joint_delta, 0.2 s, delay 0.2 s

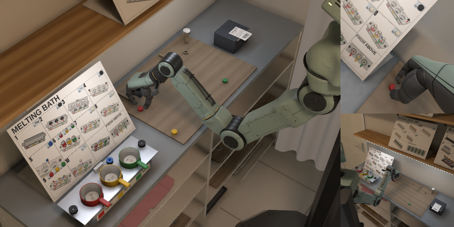R joints 28 30 102 2 -96 -3, 654 -278 46, 0 0 -100, 91 -42 0, 17, tips 20 31 149, 20 82 150, 8 52 90, -14 48 80. Torso joints 561. Base. Camera 479 1081 1422, 3 -69 -72, -100 -4 0

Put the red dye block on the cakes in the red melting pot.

R500483489500530499501t500500500i500500500m500500500r500500500 B500500500
